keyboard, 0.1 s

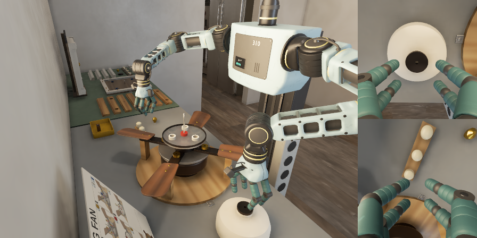R -169 487 1046, 1 100 -1, 66 0 75, 22, tips 19 -19 131, 19 19 131, -19 19 131, -19 -19 131. L 196 505 497, 0 100 0, -42 0 91, 54, tips 19 35 131, 19 -35 131, -19 -35 131, -19 35 131. Base. Camera 631, 0 46 89, 100 1 0

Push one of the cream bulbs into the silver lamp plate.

R> a13 f12 w19 q7 L> x1
